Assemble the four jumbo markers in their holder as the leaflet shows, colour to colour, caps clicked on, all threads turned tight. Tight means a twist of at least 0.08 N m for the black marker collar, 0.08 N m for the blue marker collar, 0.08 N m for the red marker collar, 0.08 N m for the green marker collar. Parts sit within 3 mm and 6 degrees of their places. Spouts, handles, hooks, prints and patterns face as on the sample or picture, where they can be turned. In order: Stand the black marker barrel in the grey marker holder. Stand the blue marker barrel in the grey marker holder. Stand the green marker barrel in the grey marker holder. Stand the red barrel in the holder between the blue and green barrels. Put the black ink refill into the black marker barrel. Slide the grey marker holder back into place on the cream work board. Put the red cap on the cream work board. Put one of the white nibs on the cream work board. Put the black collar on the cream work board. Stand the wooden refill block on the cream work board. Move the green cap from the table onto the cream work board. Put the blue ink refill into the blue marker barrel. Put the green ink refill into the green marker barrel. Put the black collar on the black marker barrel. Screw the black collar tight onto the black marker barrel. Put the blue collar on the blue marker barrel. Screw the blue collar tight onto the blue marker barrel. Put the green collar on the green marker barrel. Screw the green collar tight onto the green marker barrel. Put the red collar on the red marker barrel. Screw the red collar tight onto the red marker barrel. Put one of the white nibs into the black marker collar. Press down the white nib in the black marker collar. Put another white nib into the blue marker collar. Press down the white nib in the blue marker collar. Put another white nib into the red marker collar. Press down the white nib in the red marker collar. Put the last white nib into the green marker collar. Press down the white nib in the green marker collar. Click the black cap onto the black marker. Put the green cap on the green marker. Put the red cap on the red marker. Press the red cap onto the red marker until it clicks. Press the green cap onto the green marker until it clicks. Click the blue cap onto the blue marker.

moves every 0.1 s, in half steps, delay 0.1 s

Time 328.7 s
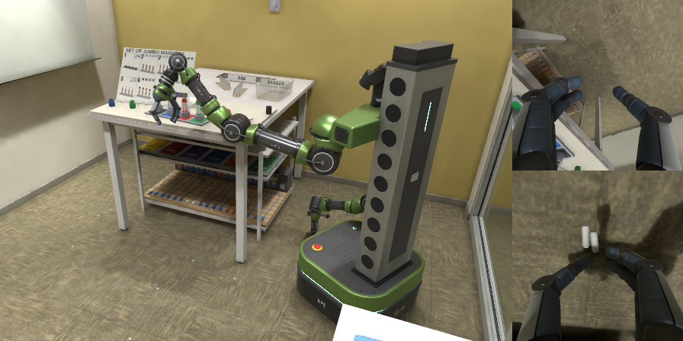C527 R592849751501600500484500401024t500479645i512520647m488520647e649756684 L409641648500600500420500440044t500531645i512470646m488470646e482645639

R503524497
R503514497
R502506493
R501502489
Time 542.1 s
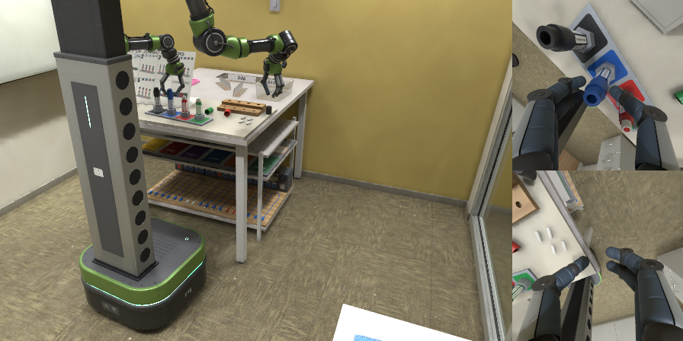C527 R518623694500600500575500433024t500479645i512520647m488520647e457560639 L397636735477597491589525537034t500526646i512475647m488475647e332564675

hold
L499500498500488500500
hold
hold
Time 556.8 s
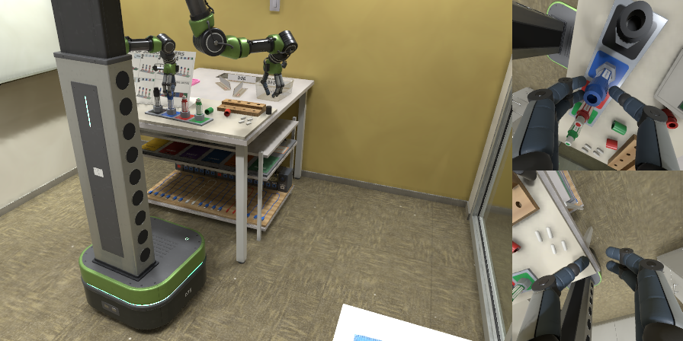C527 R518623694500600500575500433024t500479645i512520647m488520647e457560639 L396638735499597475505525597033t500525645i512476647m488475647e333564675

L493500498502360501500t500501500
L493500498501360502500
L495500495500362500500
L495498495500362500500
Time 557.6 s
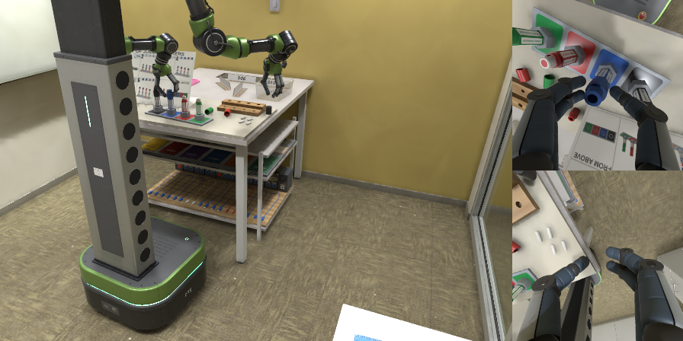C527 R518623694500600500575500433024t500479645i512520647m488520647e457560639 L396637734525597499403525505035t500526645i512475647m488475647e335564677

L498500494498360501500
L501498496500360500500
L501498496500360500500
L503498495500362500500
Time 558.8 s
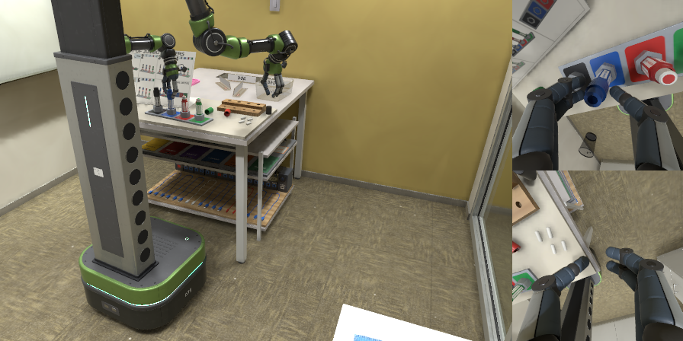C527 R518623694500600500575500433024t500479645i512520647m488520647e457560639 L397637734483597518566525429035t500526645i512475647m488475647e334564677

L499498504501362498500
L499498504501362498500
L499498504502364499500
L499500504501382498500
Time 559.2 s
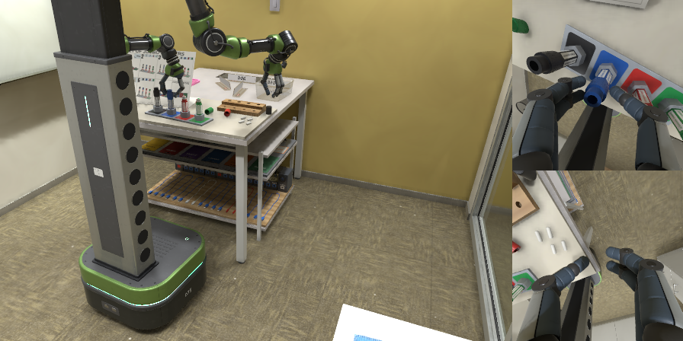C527 R518623694500600500575500433024t500479645i512520647m488520647e457560639 L397637735475597501597525496035t500526645i512475647m488475647e333564675

L499500502501406498500
L500498500499440498500
L499498498
hold
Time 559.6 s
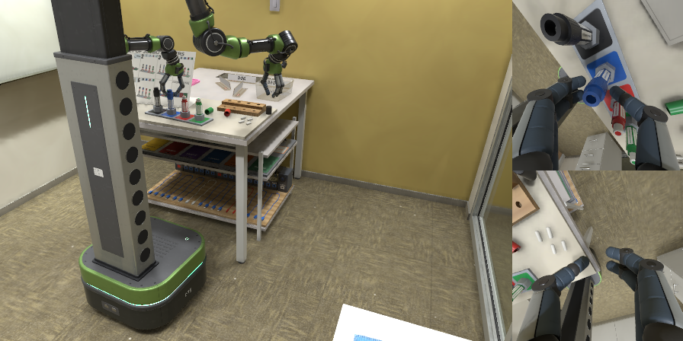C527 R518623694500600500575500433024t500479645i512520647m488520647e457560639 L397638735479597487583524550035t500526645i512475647m488475647e332564675

hold
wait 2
Lt500495500i500505500m500506500
hold
Lt500495500i500505500m500506500
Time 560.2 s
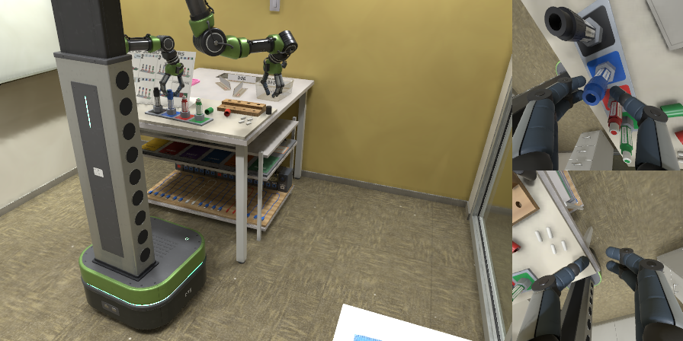C527 R518623694500600500575500433024t500479645i512520647m488520647e457560639 L397637735480597486581525554033t500526645i512475647m488475647e332564675

L498500499500502500500t500495500i500506500m500506500
Lt500499500i500506500m500502500
L498500499500508500500t500497499i500503499m500503499
L499500498500526500500t500493498i500505498m500506498
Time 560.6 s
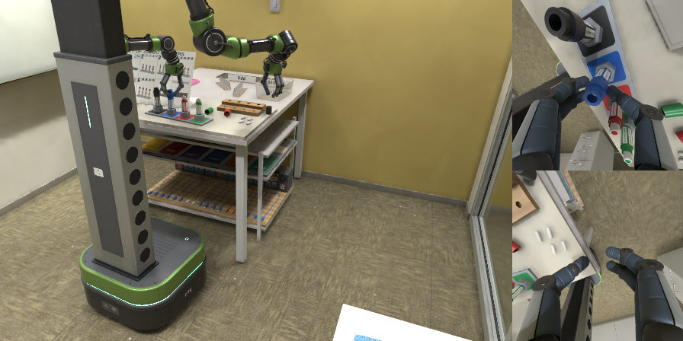C527 R518623693500600500575500433024t500479645i512520647m488520647e457560639 L397637735480597486581525553024t500522646i512480647m488480648e332564675

L499500496500552500500t500489496i500507497m500509497
L499500496500586500500t500489496i500508497
L498500494500616500500t500489496i500509497m500510497
L498500492500634500500
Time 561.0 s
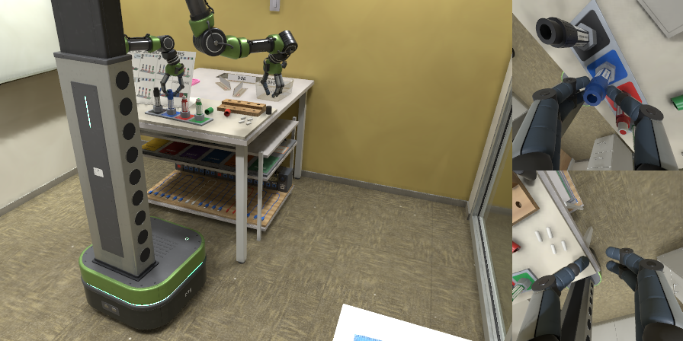C527 R518623694500600499575500433024t500479645i512520647m488520647e457560639 L397638735476597492591525532022t500520645i512481647m488481647e333564675

L498500492499642498500
L498500492499646498500
L496500495499646498500
L495500495499646498500
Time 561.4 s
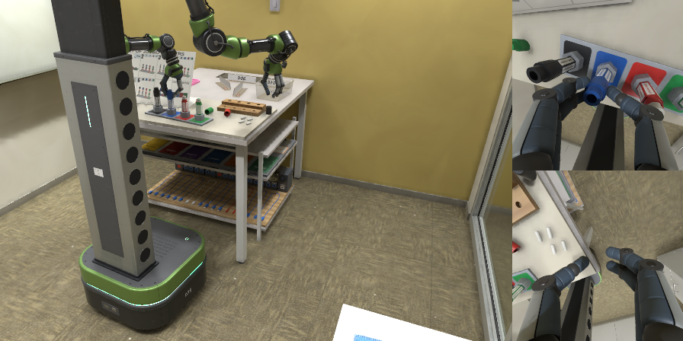C527 R519623693500600500575500433024t500479645i512520647m488520647e457560639 L397638734477597511588525459022t500520645i512481647m488481647e333564676

L493500496498646499500
L493500496498646501500
L493500498498646501500
L493500498500646500500
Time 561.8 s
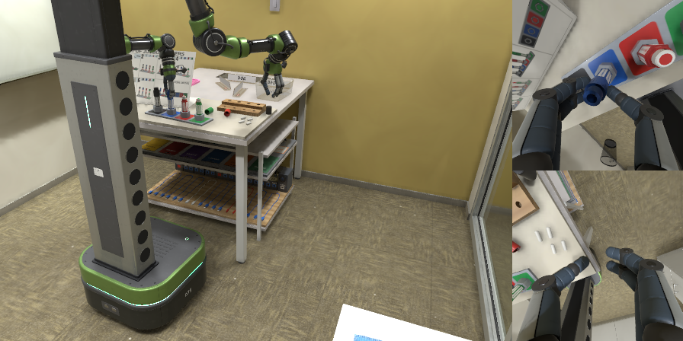C527 R518623693500600500575500433024t500479645i512520647m488520647e457560639 L396638734493597524529525408022t500520645i512481647m488482647e335564677

L492500500500646500500
L492500502500646500500
L493500504501646502500
L495500504501646502500
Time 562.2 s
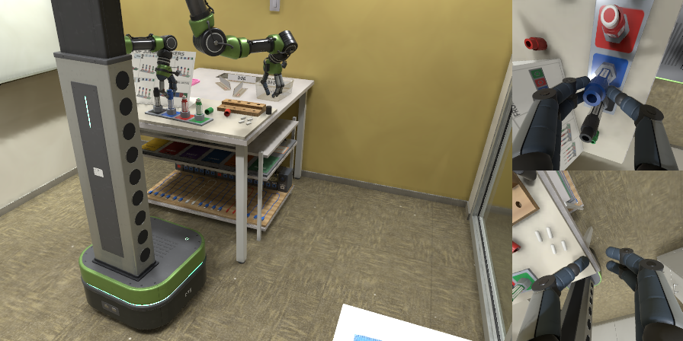C527 R518623693500600500575500433024t500479645i512520647m488520647e457560639 L396638734513597522452525416022t500520645i512481647m488482647e336564678

L495500504501646502500
L497500505500646500500
L497500505500646500500
L497500505501646502500
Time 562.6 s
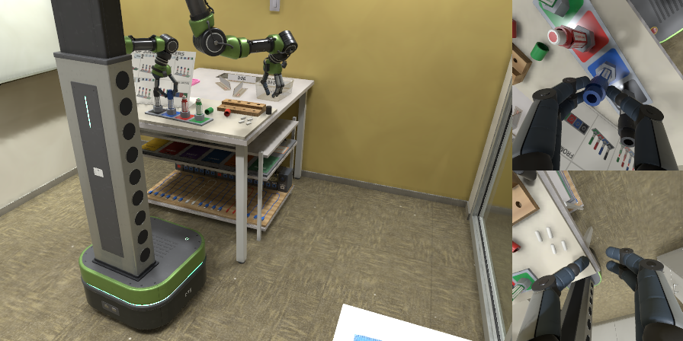C527 R518623694500600500575500433024t500479645i512520647m488520647e457560639 L396638735524597505406525479022t500520645i512481647m488482647e336564678

L499500504501646502500
L501500504501646502500
L503500503500646500500
L502500501502646499500
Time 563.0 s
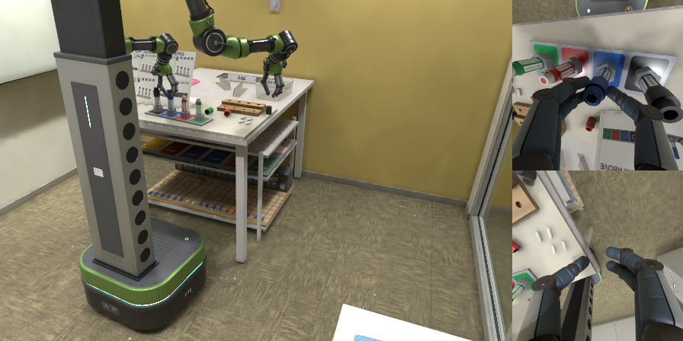C527 R518623694500600500575500433024t500479645i512520647m488520647e457560639 L396638735520597485420525555022t500520645i512481647m488482647e335564677

L502500501502646499500
L502500499502646499500
L504500499502642499500
L504500499502622499500t500492497i500508497m500508497
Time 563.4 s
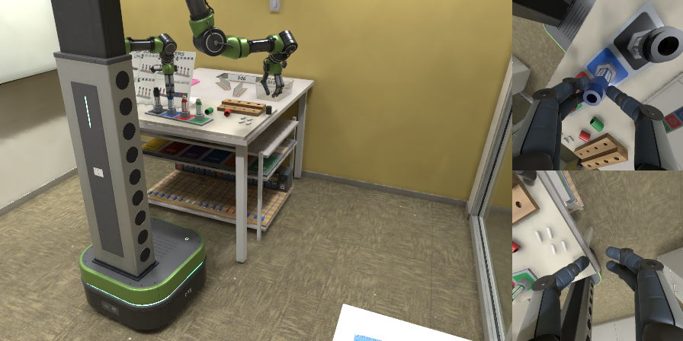C527 R518623694500600499575500433024t500479645i512520647m488520647e457560639 L397638735503597475487525596022t500520645i512481647m488482647e333564676

L502500499502596499500t500490497i500509497
L500500500501562498500i500510497m500508497
hold
Li500513496
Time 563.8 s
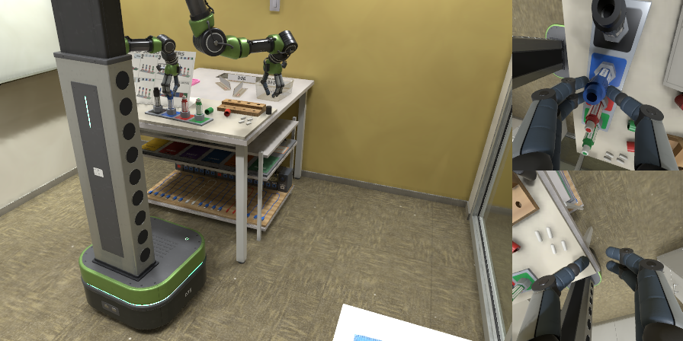C527 R519623693500600500575500433024t500479645i512520647m488520647e457560639 L397638735489597478543524587022t500520645i512479647m488483646e333564675

L494500502
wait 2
Lt500496499i500507498m500503499
L494496502t500501500i500501500m500501500
L494482502t500502500i500499500m500498500
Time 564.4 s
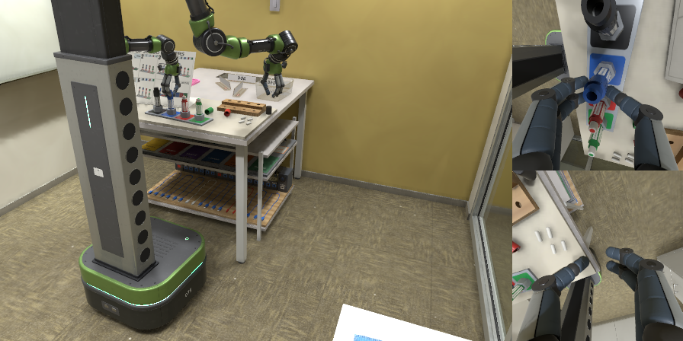C527 R519623693500600500575500433024t500479645i512520647m488520647e457560639 L397638735489597479548524585021t500519645i512478647m488484646e332564675

L494466500t500503500i500497500m500497500
L494448500t500503500i500496500m500496500
L494438500498498501500t500508500i500493499m500490500
L485444504502486499500t500511500i500490499m500487500
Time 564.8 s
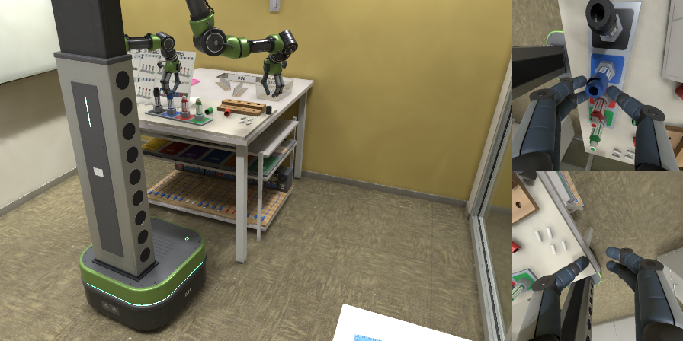C527 R519623694500600499575500433024t500479645i512520647m488520647e457560639 L397634735489597479548524584027t500522645i512476648m488481646e332564674

L474456509504474499500i500493499m500488500
L451472518508462498500
L433484529510458497500t500503501
L414498536510454497500
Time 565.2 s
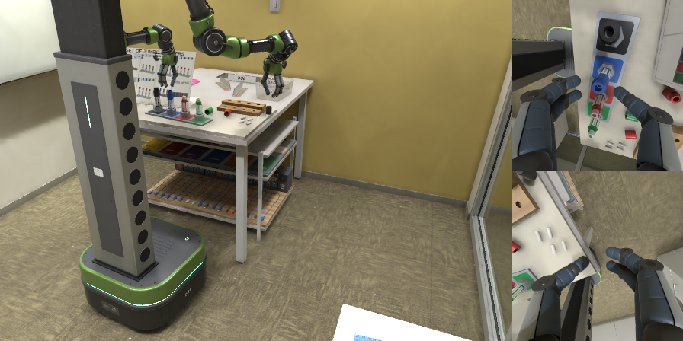C527 R518623693500600500575500433024t500479645i512520647m488520647e457560639 L394626737492598480538522590048t500533645i512467647m488468646e330564672

L403506541510454499500
L394514546510454499500
L390520547511454501500
L387526548513454501500
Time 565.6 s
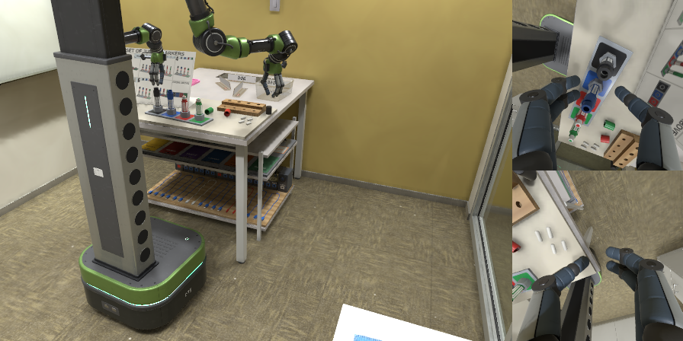C527 R518623693500600500575500433024t500479645i512520647m488520647e457560639 L379626744498599484514517598050t500534646i512467647m488467646e327564666

L387532548513454501500
L389538547511454503500
L390544547511456503500
L396552545512456505500
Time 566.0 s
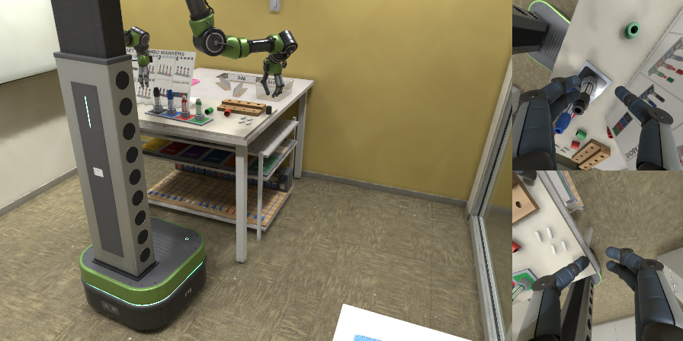C527 R518623693500600500575500433024t500479645i512520647m488520647e457560639 L362631752502599490488511599050t500534646i512467647m488467646e328563663

L404558543512456505500
L419564537512456505500
L435566528510460506500
L455562519507466504500
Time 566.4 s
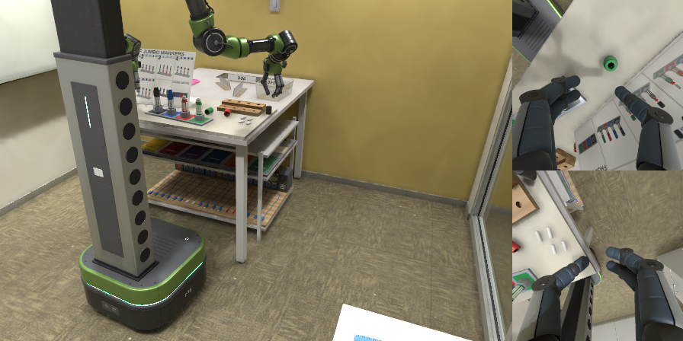C527 R518623694500600500575500433024t500479645i512520647m488520647e457560639 L346640760502600496463505593050t500534646i512467647m488467646e331564665

L474552509505476505500
L489534505505486503500
hold
hold
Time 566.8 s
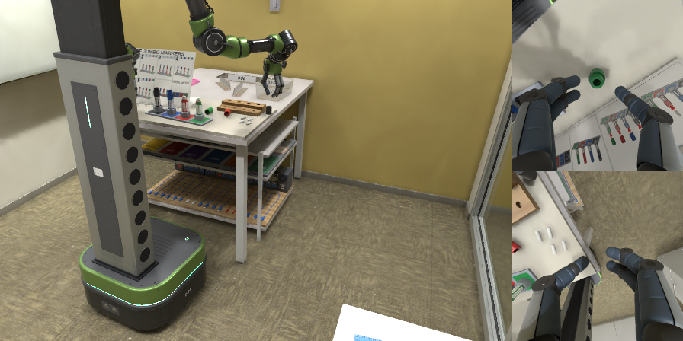C527 R518623694500600499575500433024t500479645i512520647m488520647e457560639 L340649763500600499449501586050t500534646i512467647m488467646e332564669

L498500499
hold
hold
L499516498t500494500i500505500m500505500
L499532498499498498500
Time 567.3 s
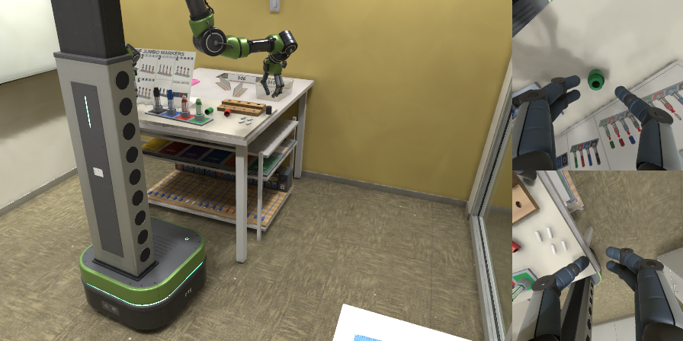C527 R518623694500600499575500433024t500479645i512520647m488520647e457560639 L340650763500600500448500585050t500534646i512467647m488467646e332564669

L499546498i500505500
L500550500t500494500i500505500m500505500
L499542498500500500500t500494500i500505500m500505500
L499530498t500494500i500505500
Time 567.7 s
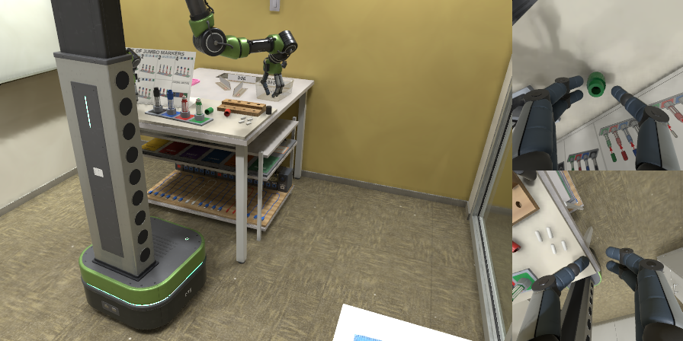C527 R518623694500600499575500433024t500479645i512520647m488520647e457560639 L340656763500600500447500585039t500528646i512472647m488472646e333564671

L498516499t500494500i500505500m500505500
Lt500494500i500505500m500504500
Lt500494500i500505500m500504500
Lt500494499i500505500m500504500
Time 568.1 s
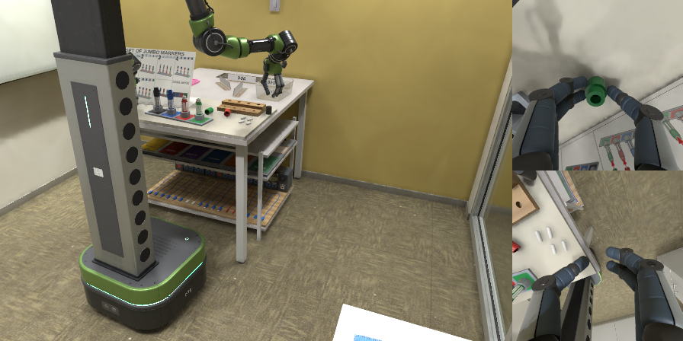C527 R518623694500600499575500433024t500479645i512520647m488520647e457560639 L340660763500600500447500585026t500521646i512478647m488478646e333564673

Lt500498499i500501500m500500501
Lt500495498i500504499m500503499
Lt500491497i500507498m500506498
L499496498t500488496i500509497m500509497
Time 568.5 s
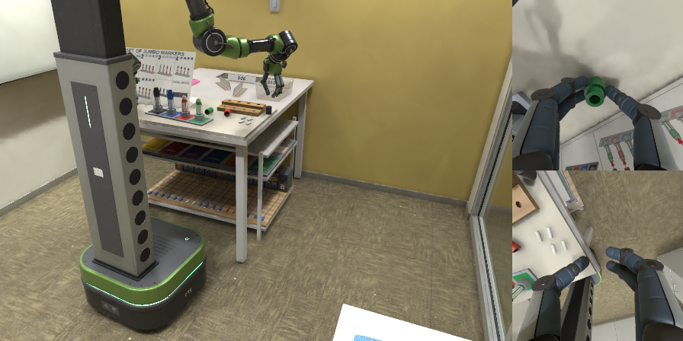C527 R518623694500600499575500433024t500479645i512520647m488520647e457560639 L340660763500600500447500585024t500519646i512479647m488478647e333564673

L499482498i500509497
L501460498i500510497m500509497
L507428496
L518404491500498500500
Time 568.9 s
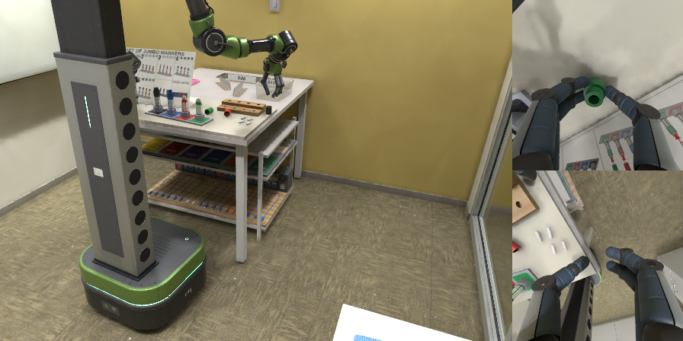C527 R518623694500600499575500433024t500479645i512520647m488520647e457560639 L340658763500600500447500585021t500518645i512479647m488479647e333564672

L536388480
L556384470
L578392458498498501500
L596404451498496499500
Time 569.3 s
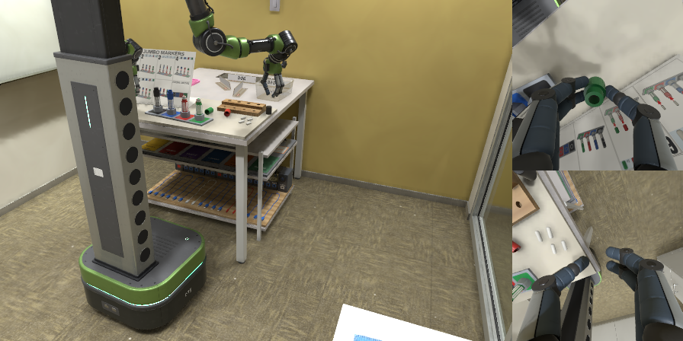C527 R518623694500600499575500433024t500479645i512520647m488520647e457560639 L345642760500600500447500585021t500518645i512479647m488479646e330564665

L609422443
L618436440498496499500
L624452437498496499500
L628462436
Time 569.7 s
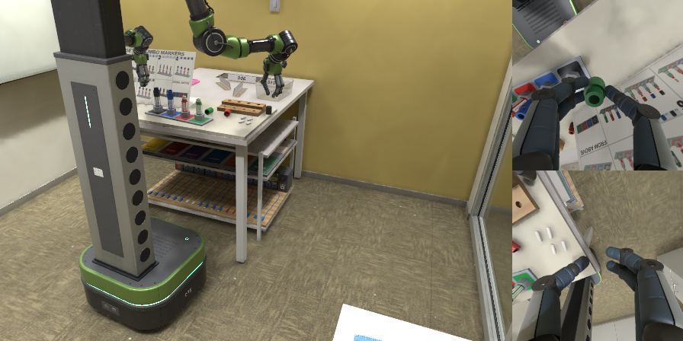C527 R518623694500600499575500433024t500479645i512520647m488520647e457560639 L362627752500600500445500584021t500518645i512479647m488479646e326563664

L629474433498496499500
L631480433
L631488433498496499500
L633494432
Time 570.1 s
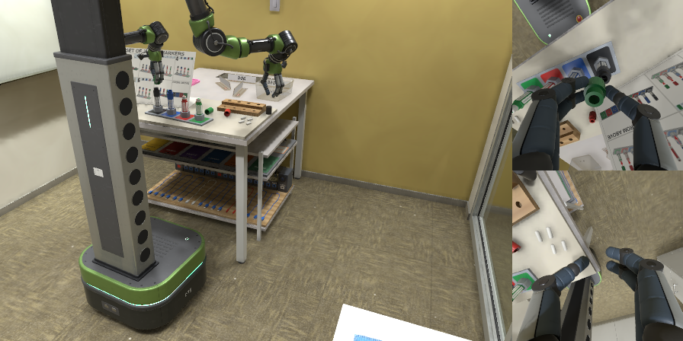C527 R518623694500600499575500433024t500479645i512520647m488520647e457560639 L383622741500600499443501582021t500518645i512479647m488479646e327564670

L633502434499496498500
L635508432499496498500
L633512432498496499500
L631516433498496499500
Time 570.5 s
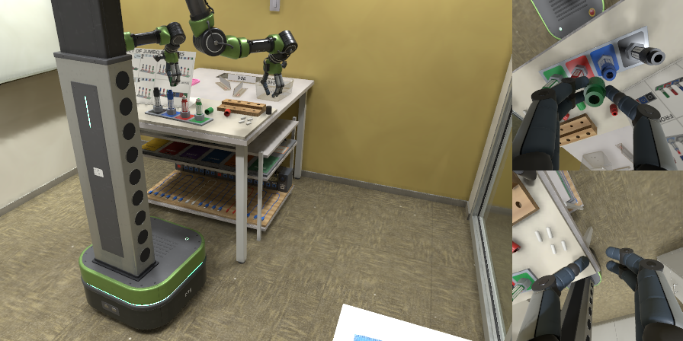C527 R518623694500600499575500433024t500479645i512520647m488520647e457560639 L404622730500600499442501581021t500518645i512479647m488479646e337564677

L626522436498496499500
L617528441
L591534452497496497500
L561534467
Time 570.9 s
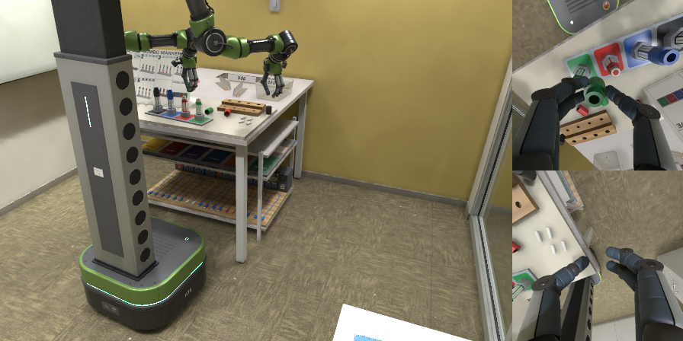C527 R519623693500600499575500433024t500479645i512520647m488520647e457560639 L425625719500600499440501580021t500518645i512479647m488479646e353562681

L532526481
L512512492499498498500
L501504498
hold
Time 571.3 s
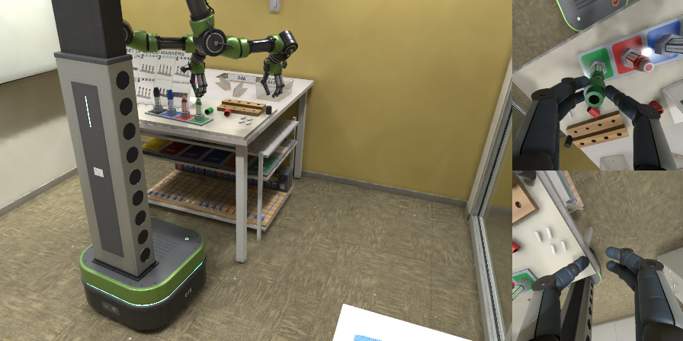C527 R519623693500600500575500433024t500479645i512520647m488520647e457560639 L434630715501600497439503579021t500518645i512479647m488479646e360560682

hold
hold
hold
hold
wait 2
